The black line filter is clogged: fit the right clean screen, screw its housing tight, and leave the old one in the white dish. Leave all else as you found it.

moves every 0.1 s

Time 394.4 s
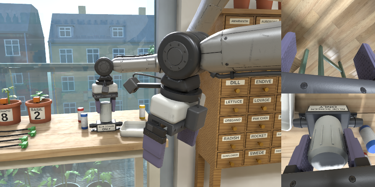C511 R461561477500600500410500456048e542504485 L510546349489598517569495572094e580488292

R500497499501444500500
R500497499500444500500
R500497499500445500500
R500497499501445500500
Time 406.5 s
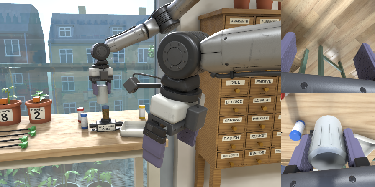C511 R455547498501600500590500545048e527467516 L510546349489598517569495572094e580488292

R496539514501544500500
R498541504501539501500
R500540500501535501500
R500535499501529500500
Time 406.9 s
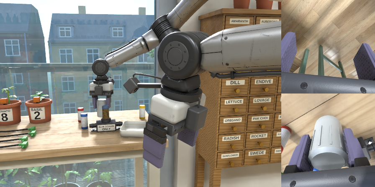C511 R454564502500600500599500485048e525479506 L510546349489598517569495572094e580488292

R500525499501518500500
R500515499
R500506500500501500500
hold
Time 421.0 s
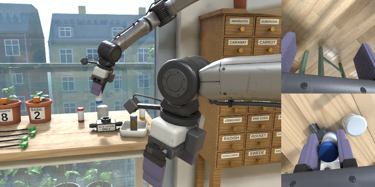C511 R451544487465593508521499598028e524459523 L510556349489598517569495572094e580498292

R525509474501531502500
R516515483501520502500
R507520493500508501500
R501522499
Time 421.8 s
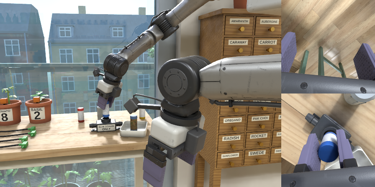C511 R460556478468593521556500583028e525473518 L510556349489598517569495572094e580498292

hold
R499501500
R498502500
R499504500
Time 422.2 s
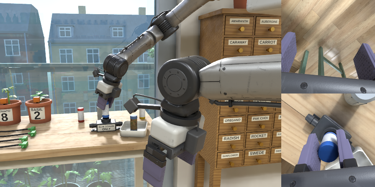C511 R459557478468593521555500583028e525473517 L510556349489598517569495572094e580498292

R500506500
R500507500
R500508500
R500507499
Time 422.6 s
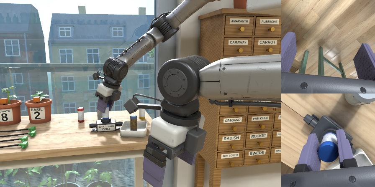C511 R459560478469593521556500583028e525475516 L510556349489598517569495572094e580498292

R500506500
hold
R500501500
hold
hold
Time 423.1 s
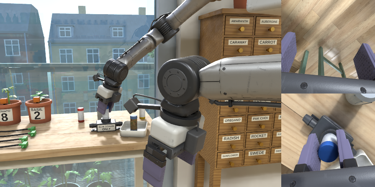C511 R459561478468593521555500583028e526477516 L510556349489598517569495572094e580498292

R500500500500500500538
hold
hold
hold
hold
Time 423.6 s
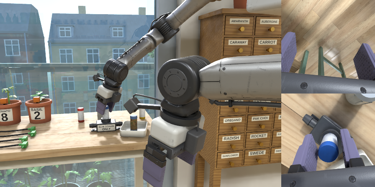C511 R459561478469593521555500583043e526477516 L510556349489598517569495572094e580498292

hold
hold
hold
R500497500
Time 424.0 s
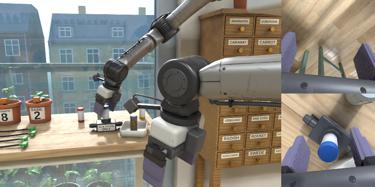C511 R459561478469593521555500583066e526477516 L510556349489598517569495572094e580498292

R501485500
R501474501499503500500
R498474512492517499500
R496483523485533497500
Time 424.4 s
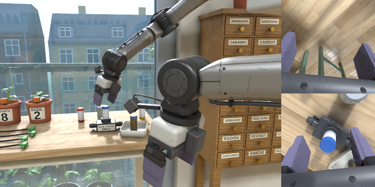C511 R459552481473594519569506572066e525470519 L510556349489598517569495572094e580498292

R493495530482543495500
R492505532482547494500
R491510533484549493500
R491510532487547492500
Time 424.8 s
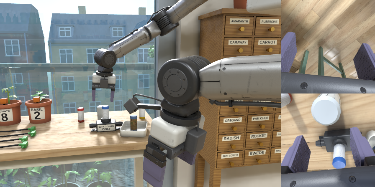C511 R456554495491599506599508507066e526469520 L510556349489598517569495572094e580498292

R493507525490538492500
R495505518494528494500
R498503510497515497500
hold
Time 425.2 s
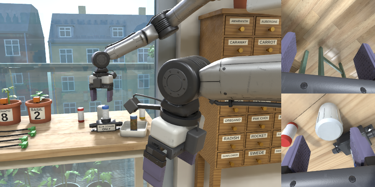C511 R454556502500600499596500472066e525473518 L510556349489598517569495572094e580498292

hold
hold
R500512499501500499500
R501523499
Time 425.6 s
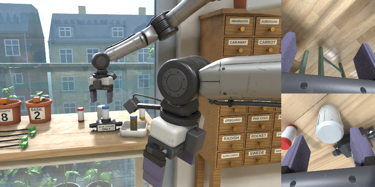C511 R454559502501600500596499472066e525474517 L510556349489598517569495572094e580498292

R502528498501500500500
R501526500
R500523501
R500519500
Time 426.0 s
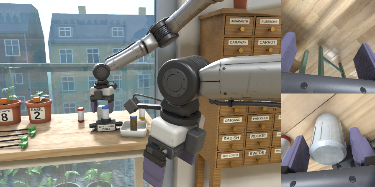C511 R454570501500600501596500472066e524482511 L510556349489598517569495572094e580498292

R500511499
hold
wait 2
R500500500500500500460
R500500500500500500460
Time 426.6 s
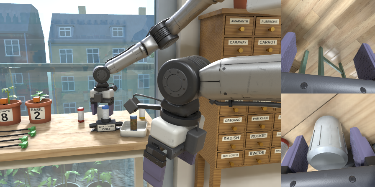C511 R454572501500600501596500472066e524484509 L510556349489598517569495572094e580498292

R500500500500500500460
hold
R500500500500500500460
R500500500500500500460
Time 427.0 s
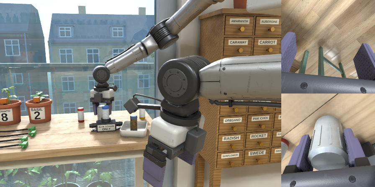C511 R454572501500600501596500472048e524484509 L510556349489598517569495572094e580498292

R500500500500500500490
R500500500500500500490
R500498500500498500490
R500487501500487500500
R499473501500475500500
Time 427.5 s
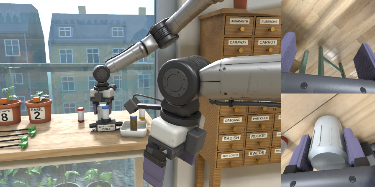C511 R454569501500600501598500480048e524482511 L510556349489598517569495572094e580498292

R499460501500464500500
R500453499500457499500
R502454493500453499500
R504459485499451499500
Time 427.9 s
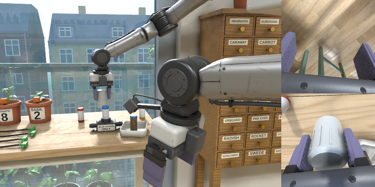C511 R454553501500600501595500532048e525468520 L510556349489598517569495572094e580498292

R508472474499452499500
R511483464499453499500
R513491457499455499500
R512496458499457500500
